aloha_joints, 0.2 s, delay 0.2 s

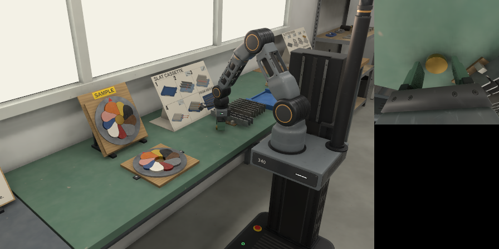R joints 98 30 119 -1 31 -49, 4 -389 24, -1 -1 -100, -75 -66 1, 61. Torso joints 514. Base. Camera 1263 496 755, -68 -60 -43, -66 75 -2
[1.709, 0.522, 2.080, -0.019, 0.532, -0.847, 0.65, 0.514, 0.000, 0.000, 0.000]

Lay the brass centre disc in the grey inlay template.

[1.708, 0.523, 2.079, -0.020, 0.533, -0.846, 0.28, 0.514, 0.000, 0.000, 0.000]
